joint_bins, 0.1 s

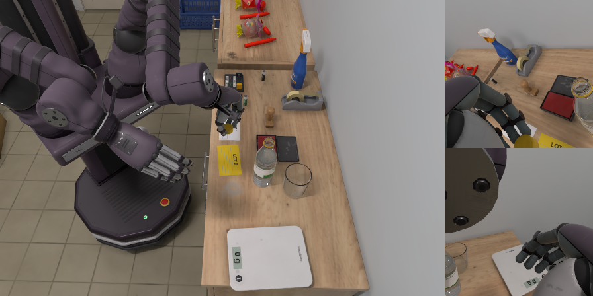R joints -19 7 5 125 -27 7 48, 557 -16 295, 4 54 -84, 99 6 8, 97, tips 15 -13 140, 21 99 141, 4 99 141, -12 100 136, -28 103 121. L joints -17 31 12 97 -47 95 147, 565 165 247, 1 -1 -100, 21 -98 1, 23, tips 15 -23 139, 21 -61 141, 4 -61 141, -12 -55 136, -27 -58 121. Torso joints 506. Camera 957 -222 884, -44 41 -80, 69 73 -1

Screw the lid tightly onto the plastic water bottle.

139 143 136 131 132 100 132 223 128 128 128 128 128 128 128 128 128 128 128 128 128 128 128 127 127 126 121 135 137 134 18 128 128 128 128 128 128 128 128 128 128 128 128 128 128 128 128
